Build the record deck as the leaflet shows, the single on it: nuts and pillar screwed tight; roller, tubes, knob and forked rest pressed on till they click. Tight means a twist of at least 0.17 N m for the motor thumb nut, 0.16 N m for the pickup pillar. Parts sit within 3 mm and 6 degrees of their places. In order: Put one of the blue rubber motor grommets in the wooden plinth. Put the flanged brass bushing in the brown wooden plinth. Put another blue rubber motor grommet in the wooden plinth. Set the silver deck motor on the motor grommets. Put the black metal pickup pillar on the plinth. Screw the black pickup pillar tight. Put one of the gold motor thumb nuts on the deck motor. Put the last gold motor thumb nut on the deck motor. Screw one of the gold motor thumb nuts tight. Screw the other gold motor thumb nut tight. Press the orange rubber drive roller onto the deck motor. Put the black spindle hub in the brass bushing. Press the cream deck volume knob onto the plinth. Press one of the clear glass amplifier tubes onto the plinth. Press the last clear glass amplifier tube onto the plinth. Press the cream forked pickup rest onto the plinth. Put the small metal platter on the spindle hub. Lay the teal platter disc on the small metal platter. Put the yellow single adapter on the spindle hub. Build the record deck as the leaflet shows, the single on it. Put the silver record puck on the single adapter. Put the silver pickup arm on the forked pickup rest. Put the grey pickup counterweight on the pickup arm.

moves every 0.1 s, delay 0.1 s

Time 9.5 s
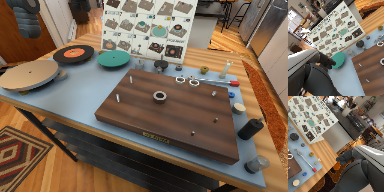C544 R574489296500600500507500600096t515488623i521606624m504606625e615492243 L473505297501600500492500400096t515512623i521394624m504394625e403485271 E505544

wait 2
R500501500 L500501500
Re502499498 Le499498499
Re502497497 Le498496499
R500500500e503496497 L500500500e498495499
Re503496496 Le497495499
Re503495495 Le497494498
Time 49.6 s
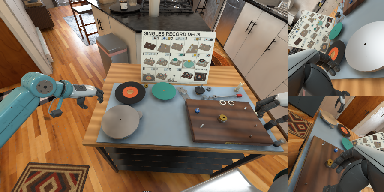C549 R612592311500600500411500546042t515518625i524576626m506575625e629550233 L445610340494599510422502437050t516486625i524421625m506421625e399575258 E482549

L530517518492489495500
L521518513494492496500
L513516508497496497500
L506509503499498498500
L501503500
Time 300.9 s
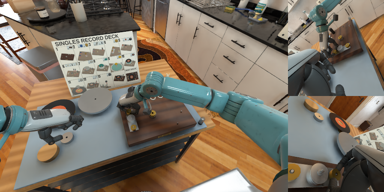C549 R481620334500600500407500537009t517529607i518563608m507544567e574577307 L439592294500600500427500432019t517477606i517430608m506456574e375565228 E482549

R499501500500491500500i500501500
R499501499500471500500t500498500i500502500
R499501500500458500500t500497500i499503499
R499500501500453500500t500495500i500504499
R499499500500450500500t500495500
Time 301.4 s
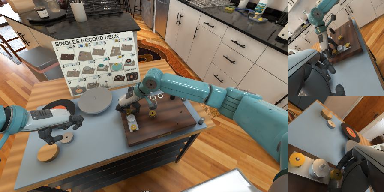C549 R481621334500600500401500486015t517525607i517567607m507544568e570572312 L439592294500600500427500432019t517477606i517430608m506456574e375565228 E482549

R499499499499447500500t500500499i500500501m500500505
R499499499499448500500t500505500i500496501m499500506
R499499499500454500500i500495500
R499499499500468500500t500504500i500495500m500500502
R500500500500486500500t500500499i500499500
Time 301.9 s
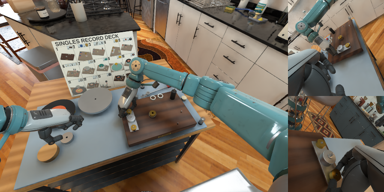C549 R481620334499600500444499417012t517527607i517564608m506544574e548566316 L439592294500600500427500432019t517477606i517430608m506456574e375565228 E482549

R500500500500507500500t500502498i501496498m500500499
R500500501501526499500t500506497i501493496m500500497
R501501501501541499500t501509497i502490495e543509497
R502501501500549500500m500500497
R502501501500552500500t501510496i502489495m500500497
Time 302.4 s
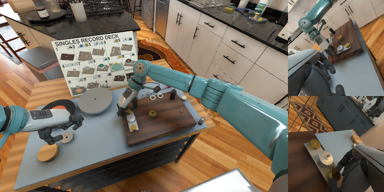C549 R481620334500600501416501446010t517529606i518563607m506544571e557569315 L439592294500600500427500432019t517477606i517430608m506456574e375565228 E482549

R502501499500552500500m500500497e535517485
R501501499500549501500m500500497e522528478
R501501499500545501500m500500497
R500501499500534501500t500505498i501494498m500500499
R500501499500518500500t500499500i500499500m500500502
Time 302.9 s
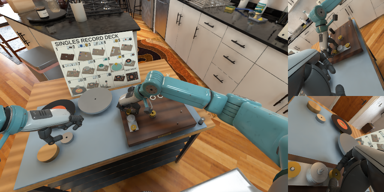C549 R481620334500600500406500535010t518529606i518564608m506544566e573579306 L439592294500600500427500432019t517477606i517430608m506456574e375565228 E482549

R499501499500498500500i500501500
R499501499500477500500t500498500i500502500
R499501500500461500500t500497500i500503499
R499500501500452500500t500497500i500503500e482487513
R499499500500448500500t500497500i500504500m500500501
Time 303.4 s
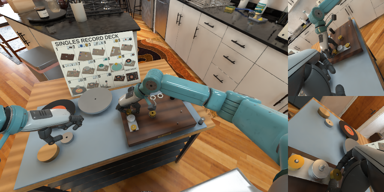C549 R481620334500600500400500490015t517526606i518567608m506544569e569575310 L439592294500600500427500432019t517477606i517430608m506456574e375565228 E482549

R499499500500446500500m500500503
R499499499500448500500t500505500i500495500m500500505
R499499499499453500500t500505500i500495500
R499499499499465500500i500495500
R499500499500482500500t499499499i500499499
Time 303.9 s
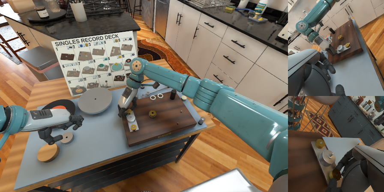C549 R481620334499600499443499418012t518528607i517565608m506544574e548568315 L439592294500600500427500432019t517477606i517430608m506456574e375565228 E482549

R500500500501502500500t500503498i501495497m500500499
R501501501501523499500t500508497i501492496m500500497
R501501501501538499500t501509497i502492497
R501501501500548500500t501509497i501492497m500500497
R502501501500552500500m500500497e546512490
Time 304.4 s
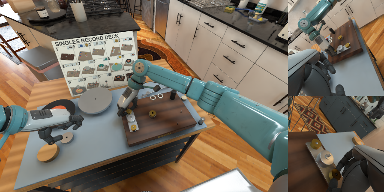C549 R481620334500600500413500451010t516529606i518563607m506544570e560573313 L439592294500600500427500432019t517477606i517430608m506456574e375565228 E482549

R502501500500552500500t502511496i501490496m500500497
R501501499500550500500m500500497
R501501499500546501500
R500501499501537501500t502506497i501493497
R500501500501522501500t500501500i500499500m500500501
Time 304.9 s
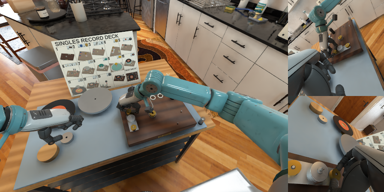C549 R481620334500600500406500533009t516529606i518563608m506544567e573578307 L439592294500600500427500432019t517477606i517430608m506456574e375565228 E482549

R499501500500502500500t500499500i500501500
R499501500500480500500t500498500i500502500
R499501500500464500500t500497500i500502500
R499501500500454500500t500497500i500502500
R499500500500449500500t499496500i499503500
